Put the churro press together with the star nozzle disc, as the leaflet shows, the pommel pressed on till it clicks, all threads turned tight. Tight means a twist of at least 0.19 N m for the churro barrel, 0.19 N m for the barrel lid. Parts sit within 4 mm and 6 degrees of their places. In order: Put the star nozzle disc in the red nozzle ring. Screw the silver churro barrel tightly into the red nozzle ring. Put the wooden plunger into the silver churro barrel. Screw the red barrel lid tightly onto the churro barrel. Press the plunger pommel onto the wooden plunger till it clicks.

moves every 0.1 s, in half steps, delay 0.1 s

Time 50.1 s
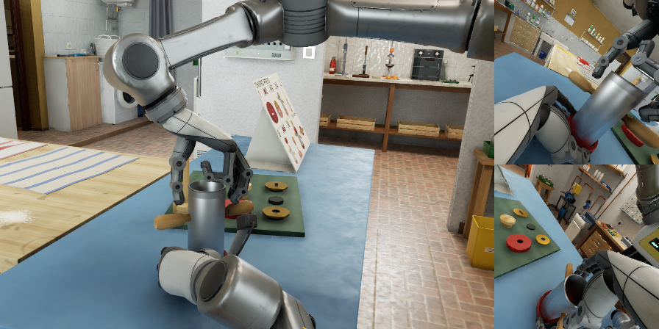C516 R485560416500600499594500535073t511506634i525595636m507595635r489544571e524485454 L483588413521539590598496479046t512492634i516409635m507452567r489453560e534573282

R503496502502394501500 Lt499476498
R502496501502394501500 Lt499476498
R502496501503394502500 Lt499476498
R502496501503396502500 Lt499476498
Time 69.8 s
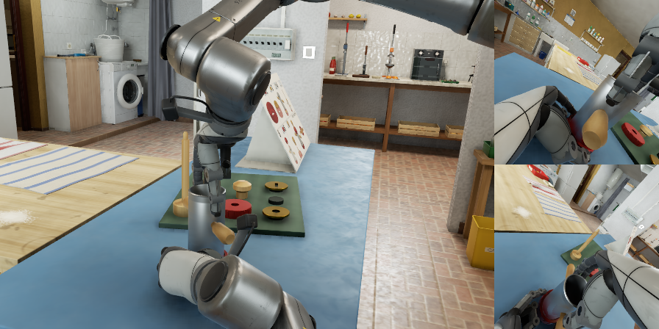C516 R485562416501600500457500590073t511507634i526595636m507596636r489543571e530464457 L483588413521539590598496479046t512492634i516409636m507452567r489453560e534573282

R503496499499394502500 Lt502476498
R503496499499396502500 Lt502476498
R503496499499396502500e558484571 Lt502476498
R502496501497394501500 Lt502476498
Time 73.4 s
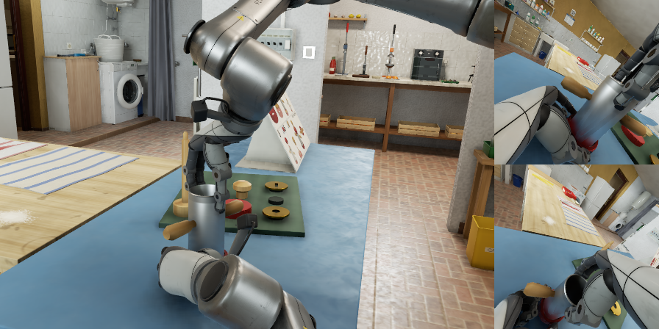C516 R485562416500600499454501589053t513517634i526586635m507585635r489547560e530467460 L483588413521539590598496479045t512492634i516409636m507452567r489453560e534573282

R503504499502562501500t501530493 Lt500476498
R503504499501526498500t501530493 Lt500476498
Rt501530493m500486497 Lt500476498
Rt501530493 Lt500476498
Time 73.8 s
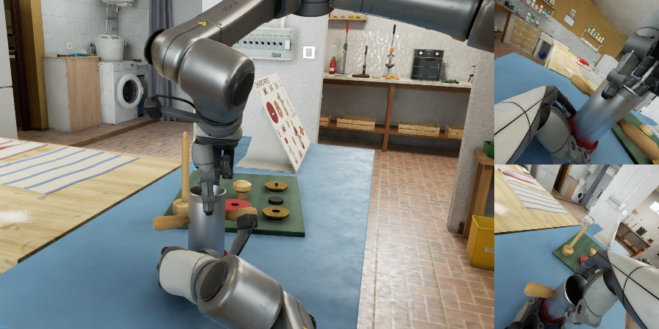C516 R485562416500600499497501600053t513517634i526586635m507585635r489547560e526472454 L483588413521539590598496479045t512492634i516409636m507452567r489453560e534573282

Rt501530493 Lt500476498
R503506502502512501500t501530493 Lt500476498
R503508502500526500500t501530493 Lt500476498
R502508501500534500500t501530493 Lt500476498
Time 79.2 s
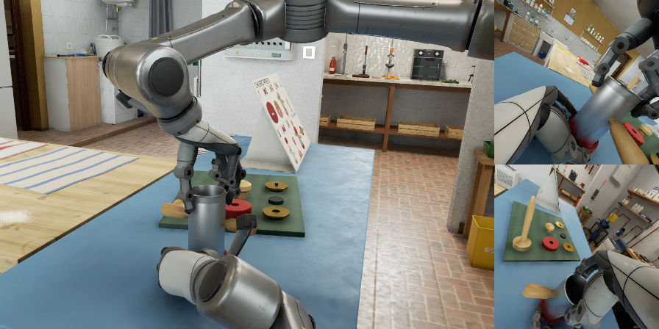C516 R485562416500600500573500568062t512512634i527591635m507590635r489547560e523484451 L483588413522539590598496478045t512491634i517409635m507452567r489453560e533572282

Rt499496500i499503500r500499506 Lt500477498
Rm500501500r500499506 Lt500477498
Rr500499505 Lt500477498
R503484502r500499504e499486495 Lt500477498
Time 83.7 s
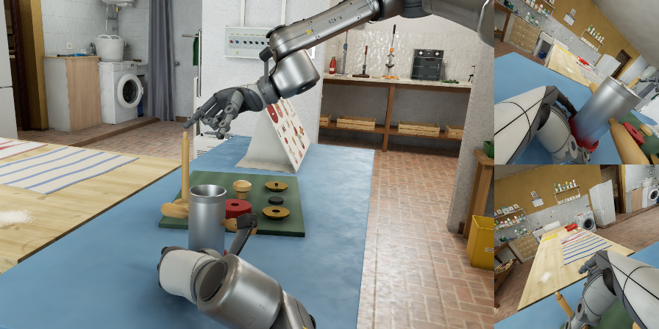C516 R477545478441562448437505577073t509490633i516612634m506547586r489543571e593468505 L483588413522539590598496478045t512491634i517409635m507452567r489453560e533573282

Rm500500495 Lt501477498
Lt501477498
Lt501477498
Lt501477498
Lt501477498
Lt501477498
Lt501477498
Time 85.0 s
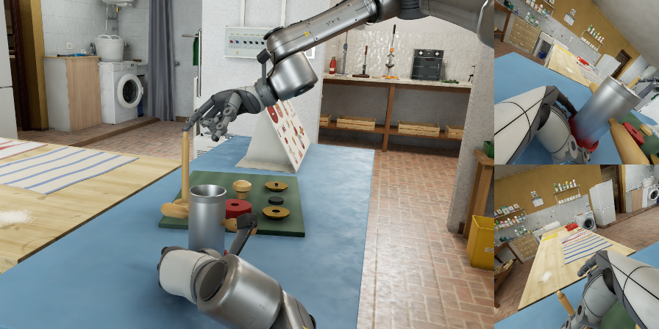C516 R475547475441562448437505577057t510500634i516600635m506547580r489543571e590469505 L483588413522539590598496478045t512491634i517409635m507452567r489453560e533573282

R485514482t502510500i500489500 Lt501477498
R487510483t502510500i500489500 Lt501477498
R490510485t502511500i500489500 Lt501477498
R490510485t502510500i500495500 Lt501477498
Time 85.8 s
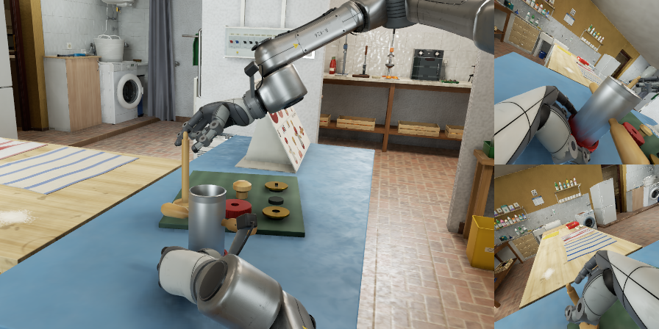C516 R469552471441562448437505577029t513518634i517580635m506547580r489543571e583474504 L483588413522539590598496478045t512491634i517409635m507452567r489453560e533573282

Rt500503500 Lt501477498
Rt501511499i501489499m500500499r500500499 Lt501477498
Rt500501500i499499500m500501500r500500501 Lt501477498
Rt500501500i499497500r500500501 Lt501477498
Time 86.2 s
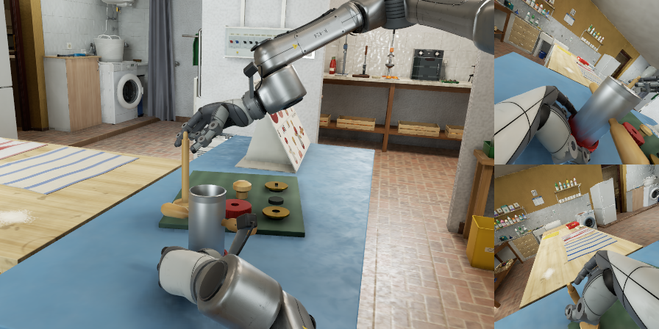C516 R469552471441562448437505577021t514523634i517575635m506547579r489543571e582474504 L483588413521539590598496478045t512491634i517409635m507452567r489453560e533573282

Rt500502500i499498500 Lt501477498
Lt501477498
Rt501504500i500495500r500500499 Lt501477498
Rt501504500i500496500 Lt501477498
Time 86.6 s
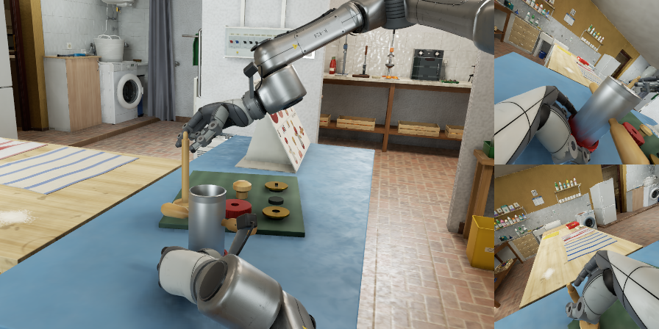C516 R469552471441562448437505577019t514525634i517574635m506547580r489543572e582474504 L483588413521539590598496478045t512491634i517409635m507452567r489453560e533573282

Ri500496500 Lt501477498
Rt501504500i500495500 Lt501477498
Ri500495500 Lt501477498
Rt501503500i500495500 Lt501477498
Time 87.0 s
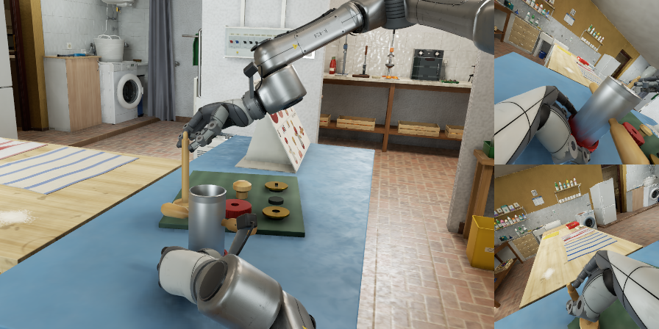C516 R469552471441562448437505577013t515529634i517568636m506547580r489543571e582474504 L483588413521539590598496478045t512491634i517409635m507452567r489453560e533573282

Rt500503500i500495500 Lt501477498
Rt500503500i500495500 Lt502477498
Rt500503500i500495500 Lt502477498
Rt501504500i501495500 Lt502477498
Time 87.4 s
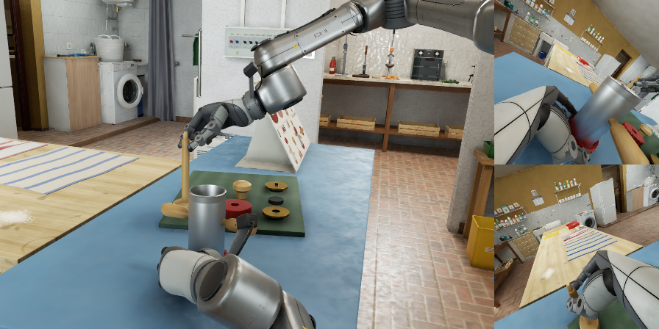C516 R469552471441562448437505577007t516532634i517563636m506547580r489543571e583474504 L483588413522539590598496478045t512491634i517409635m507452567r489453560e533573282

Ri500498500 Lt502477498
Rt500505499i501494498 Lt502477498
Rt501510497i502488495m500500496r500500497 Lt502477498
Rt501515495i503484493 Lt502477498
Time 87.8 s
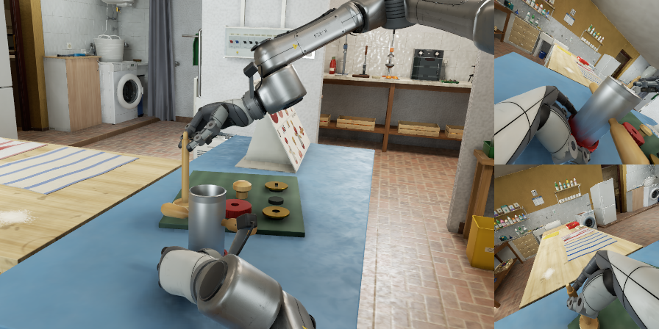C516 R469552471441562448437505577005t516533634i517561636m506548579r489543570e583474504 L483588413521539590598496478045t512491634i517409635m507452567r489453560e533573282

R502494497t501515495r500500497 Lt502477498
R503472495t501516496i502485495m501500497r500500497 Lt502477498
R504446489t501516496m501500497r500500497 Lt502477498
R510428467500494500500t501516496m500500497r500500497 Lt502477498i501522498
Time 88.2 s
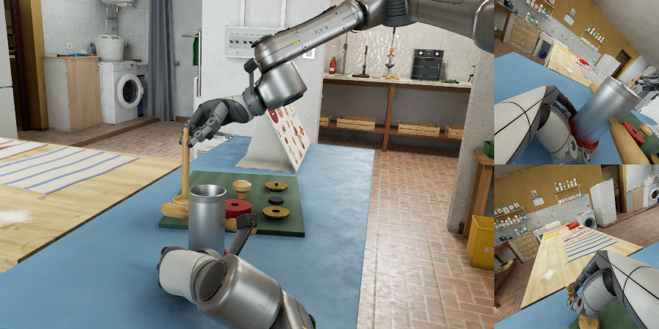C516 R469547470441562448437505578004t516534634i517560636m507548574r489543566e584471504 L483588413522539590598496478045t512491634i517409635m507452567r489453560e533573282

R518426446500488500500t501515495m500500497r500501497 Lt502477498
R522428432500486500500t501515495m500500497r500501497 Lt502477498
R522432427500486500500t501515495m500500497r500501497 Lt502477498
R523432425500484500500t501515496m500500497 Lt502477498
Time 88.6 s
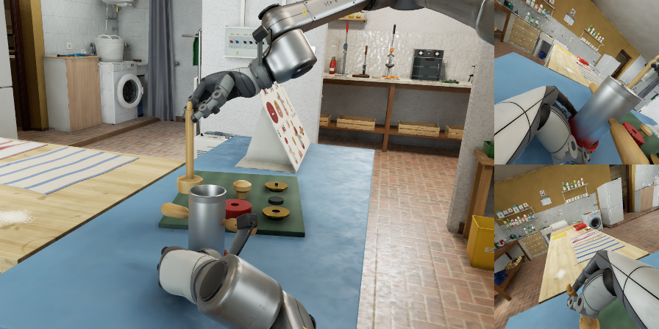C516 R473534459445562444431504573004t516534634i517560636m507548571r489544563e587464503 L483588413521539590598496478045t512491634i516409635m507452567r489453560e533573282

R522432423500484500500t501515496m500500497r500501498 Lt502477498
R522434423500484500500t501515495m500501497 Lt502477498
R522436423498484499500t501515495i503485494r500502499 Lt502477498
R523438421498484499500t501515495e495466485 Lt502477498
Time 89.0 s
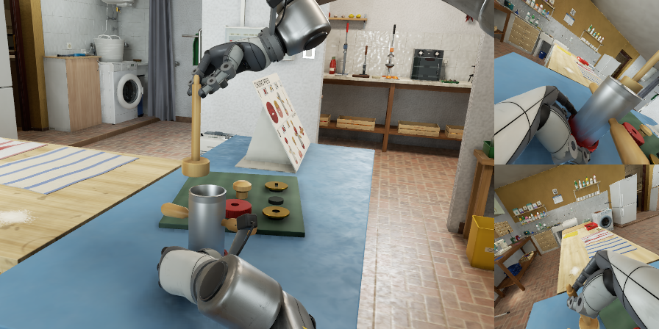C516 R478518441452562438423504564005t516534634i517560636m507549568r489546560e589456501 L483588413521539590598496478045t512491634i516409635m507452567r489453560e533573282

R525444417500484500500t501515495e489468484 Lt502477498
R524470415500484500500t501516495e479480485 Lt502477498
R525504417500484500500t502516495e464496486 Lt502477498
R517528438500488500500t502515495e463508492 Lt502477498
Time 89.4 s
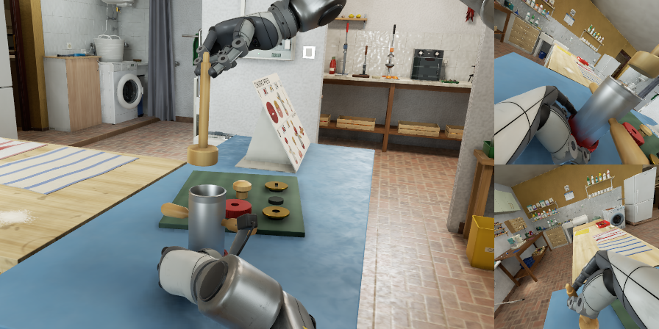C516 R484512423460563433416504555005t516534634i518560636m507549567r489547560e585452498 L483588413521539590598496478045t512491634i516409636m507452567r489453560e533573282

R511538465497492501500t502515495e467516497 Lt502477498
R507526483t502515495e479514500 Lt502477498
R504508493500498500500t502515495 Lt502477498
Rt502515496 Lt502477498
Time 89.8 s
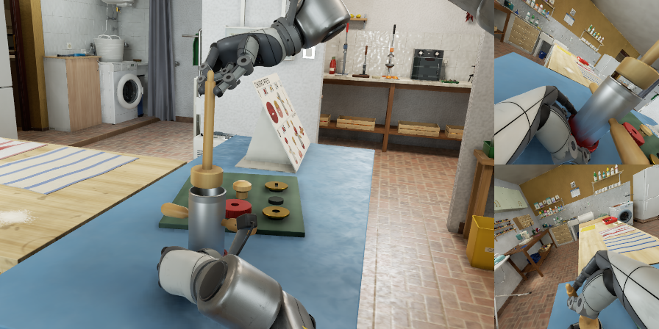C516 R485518418462562431415505552005t516534634i518560636m507549567r489547560e582454498 L483588413521539590598496478045t512491634i516409636m507452567r489453560e533572282

Lt502477498
Lt502477498
R503502499 Lt502477498
R503508499 Lt502477498
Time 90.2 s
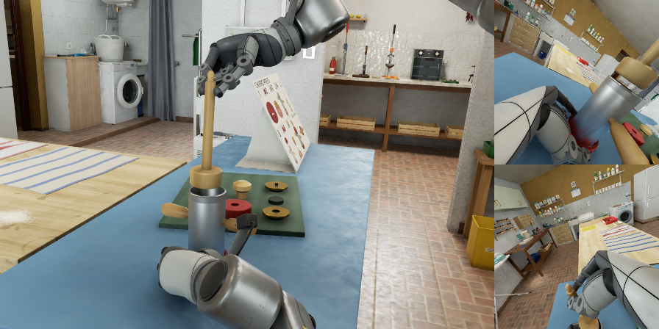C516 R485518418462562431414505551005t516534634i518560636m507549567r489547560e581454497 L483588413521539590598496478045t512491634i516409636m507452567r489453560e533572282

R503510499 Lt502477498
R504510498 Lt502477498
R504508498 Lt502477498
R503508499 Lt502477498
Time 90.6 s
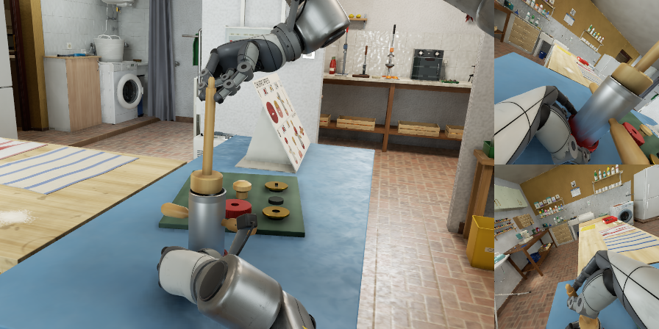C516 R485520419462562431414505551005t516534634i518560636m507549567r489547560e581455498 L483588413521539590598496478045t512491634i516409636m507452567r489453560e533572282

R503510499 Lt502477498
R502508497 Lt502477498
R502502497 Lt502477498
Lt502477498
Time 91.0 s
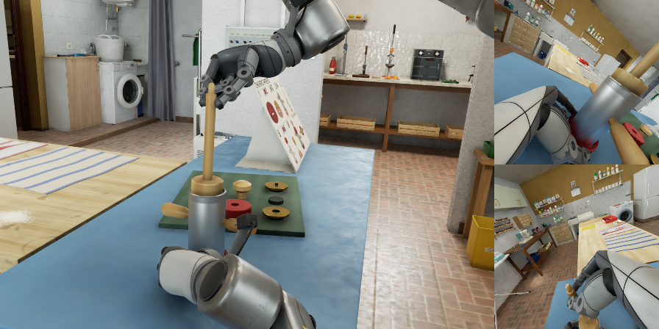C516 R485522419462562431414505551005t516534634i518560636m507549567r489547560e580457498 L483588413521539590598496478045t512491634i516409636m507452567r489453560e533572282

Lt502477498
Lt502477498
R501514498 Lt502477498
R499540497 Lt502477498
R500560496 Lt502477498
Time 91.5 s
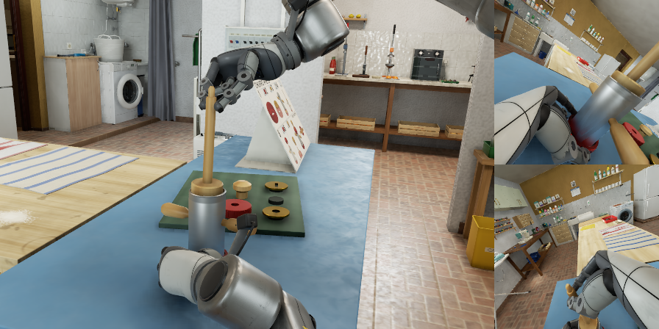C516 R485525419462562431414505551005t516534634i518560636m507549567r489547560e580457498 L483588413521539590598496478045t512491634i516409636m507452567r489453560e533572282

R500570496 Lt502477498
R501572498e468548500 Lt502477498
R501570498t504516495 Lt502477498
R501556498 Lt502477498
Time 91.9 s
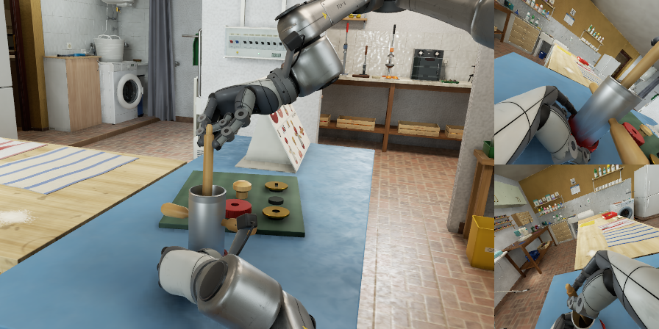C516 R485542419463562431414505551005t516534634i518560636m507549567r489547560e573469500 L483588413521539590598496478045t512491634i516409636m507452567r489453560e533573282

R502540497 Lt502477498
R502528497e493538505 Lt502477498
R502524497e494536503 Lt502477498
R501522498e497530505 Lt502477498
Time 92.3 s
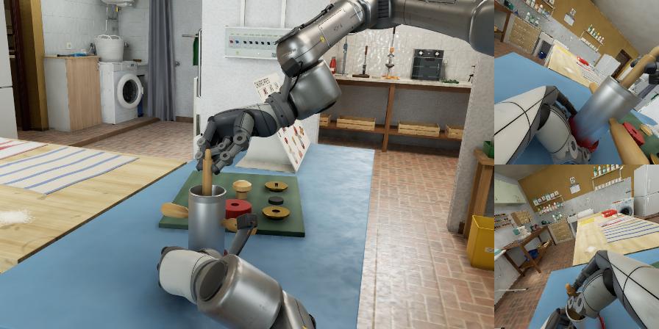C516 R485550419462562431414505551005t516534634i518560636m507549567r489547560e571477501 L483588413521539590598496478045t512491634i516409636m507452567r489453560e533573282

R501520498e496530502 Lt502477498
R501512498e496522500 Lt502477498
R503504499 Lt502477498
Lt502477498
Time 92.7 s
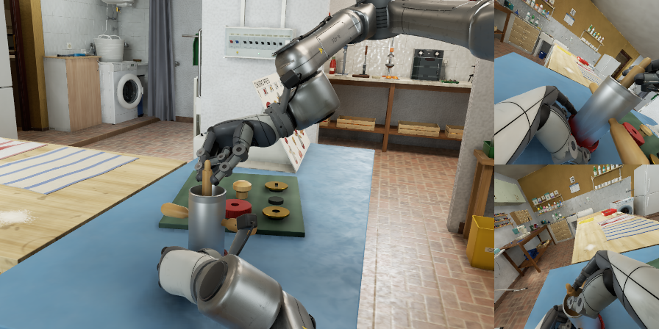C516 R485553419462562431414505551004t516534634i518560636m507549567r489547560e571481501 L483588413521539590598496478045t512491634i516409636m507452567r489453560e533573282

Lt502477498
Lt502477498
Lt502477498
R502500497t504515495 Lt502477498
R500500496t504515495 Lt502477498
Rt505515495 Lt502477498
Rt505515496 Lt502477498
Rt505515496 Lt502477498
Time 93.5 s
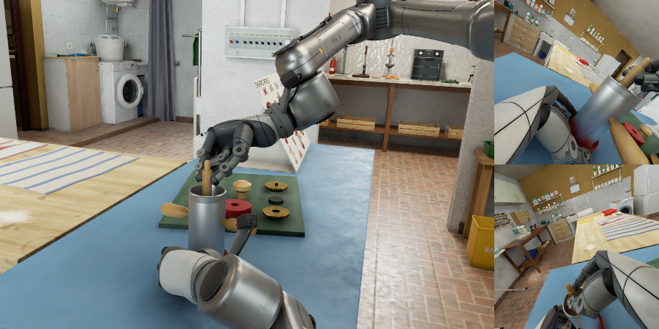C516 R485553419462562431414505551006t516534634i518562636m507549567r489547560e571481501 L483588413521539590598496478045t512491634i516409636m507452567r489453560e533573282

Rt505515496 Lt502477498
Rt503510497i501490496 Lt502477498
Rt501502499i500498499 Lt502477498
Rt500499500i500501500 Lt502477498
Lt502477498
Rt500499500 Lt501477498
Rt500499500i500501500 Lt501477498
Rt500497500i500504500 Lt501477498
Rt499493500i499511499m500499505r500498504 Lt501477498
Rt498491500i498513499m500500505r500499506 Lt501477498
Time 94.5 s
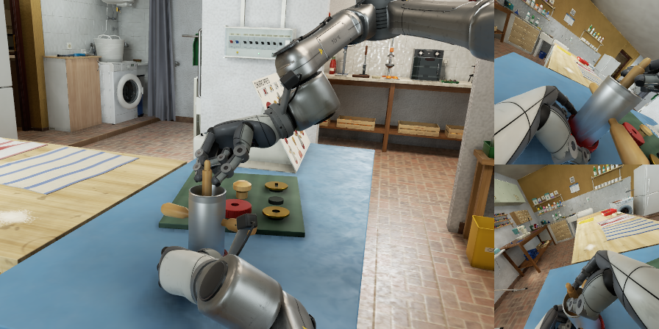C516 R485553419462562431414505551012t515529634i518566636m507549568r489546561e571481501 L483588413521539590598496478045t512491634i516409636m507452567r489453560e533573282

Rt499494500i498509500m500499508r500499506 Lt501477498
Rt500498500m500500506r500499506 Lt501477498
Rt500501500r500498505 Lt501477498
R506494506t500502500m500500502 Lt501477498
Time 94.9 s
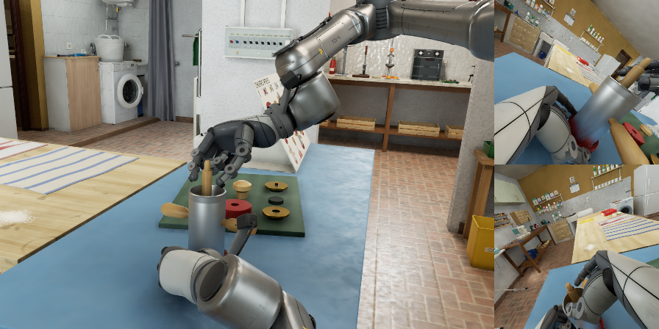C516 R485553418462562431414505551022t514524634i516576636m507548576r489545568e571481501 L483588413521539590598496478045t512491634i516409636m507452567r489453560e533573282

R517478526m499500502e536494514 Lt501477498
R525470545503502499500r500500501e555482521 Lt501477498
R527486557513508494500m500500502 Lt501477498
R518508559521514487500m500500502 Lt501477498
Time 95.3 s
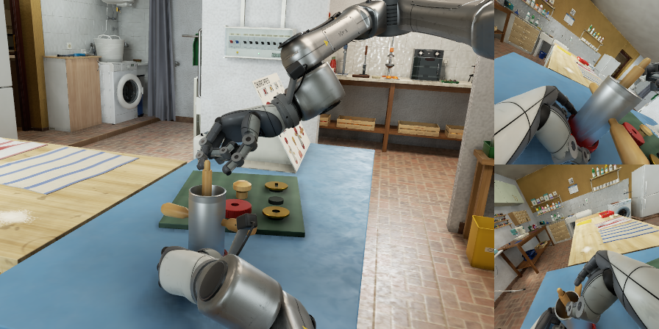C516 R488549426461564433415504553020t514525634i516576636m506548578r489543571e578479504 L483588413521539590598496478045t512491634i516409636m507452567r489453560e533572282

R511522557523518484500 Lt501477498
R510530554524520482500m500500501 Lt501477498
R511532553524520482500 Lt501477498
R510532554526520480500 Lt501477498
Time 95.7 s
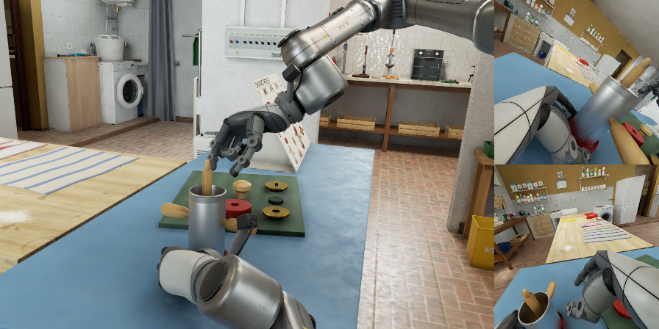C516 R491556441462580453425504566020t514525634i516576636m507547580r489543571e581475504 L483588413521539590598496478045t512491634i516409636m507452567r489453560e534572282

R508532553526520480500 Lt501477498
R506534552524520479500e467492485 Lt501477498
R506534552523520476500e466494487 Lt501477498
R508532553523520476500e468502488 Lt501477498
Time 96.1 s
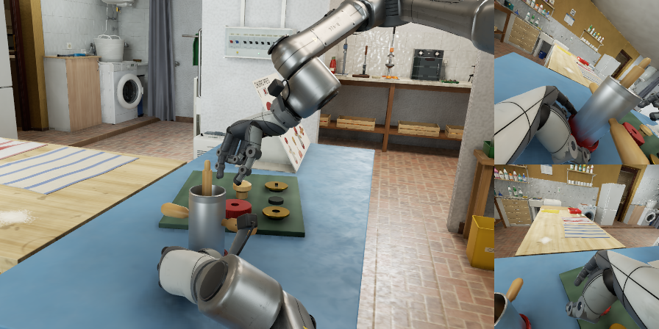C516 R492563452469590470434503575020t514525634i516576636m507547580r489543571e578474502 L483588413521539590598496478045t512491634i516409636m507452567r489453560e533573282

R508532553521520475500e466504487 Lt501477498
R506532552520520474500e458506480 Lt501477498
R504530549520520474500 Lt501477498
R504526541520520474500 Lt501477498
